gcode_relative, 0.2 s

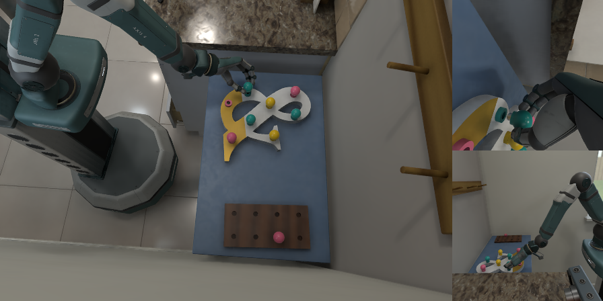R 620 137 68, 67 -37 -64, 48 88 0, 25, tips 15 27 124, 24 67 125, 7 67 125. Base. Camera 633 -366 895, -5 31 -95, 99 16 0

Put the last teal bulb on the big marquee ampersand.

G91 G1 X0.8 Y-0.6 Z-3.3 A0.0 B0.0 C0.0 S11.1
